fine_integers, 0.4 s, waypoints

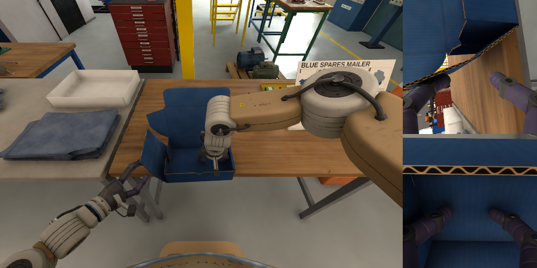R 432 -39 20, 26 1 -96, -2 100 0, 42, tips 0 -29 147, 0 30 148. L 356 195 76, 83 -44 -33, -33 8 -94, 46, tips 0 32 146, 0 -31 146. Base. Head 0 49. Camera 93 3 567, 66 0 -75, 0 -100 0
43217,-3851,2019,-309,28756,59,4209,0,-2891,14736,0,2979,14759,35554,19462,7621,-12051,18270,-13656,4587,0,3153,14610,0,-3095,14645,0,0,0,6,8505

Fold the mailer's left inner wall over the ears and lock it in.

42975,-4084,525,-271,28882,3,2632,0,-1829,14576,0,1685,14710,36574,17661,8445,-8838,20354,-12264,4549,0,3139,14648,0,-3074,14695,-3,-6,1,2,8511
